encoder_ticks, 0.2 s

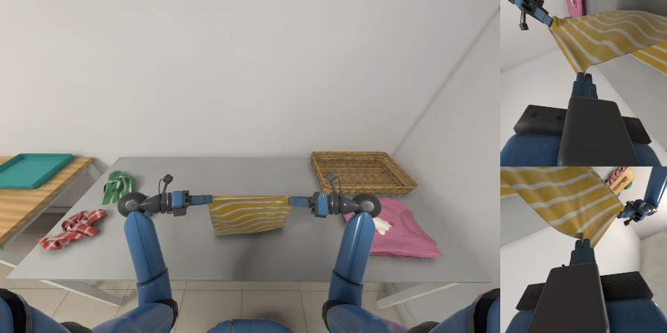R joints 22 10 125 76 -105 164, 482 -152 1099, 34 87 -35, -73 48 49, 2. L joints 22 11 126 75 -105 -164, 482 151 1107, 35 -87 -35, 33 46 -82, 2. Torso joints 668. Base. Head 0 42. Camera 114 0 1601, 74 0 -67, 0 -100 0
2298,2162,3466,2908,855,3912,2,2295,2170,3478,2906,855,182,2,668,0,0,2048,2048,2526

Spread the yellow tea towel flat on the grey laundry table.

2319,2108,3489,2910,855,3907,0,2315,2117,3502,2908,852,183,0,668,0,0,2048,2048,2528
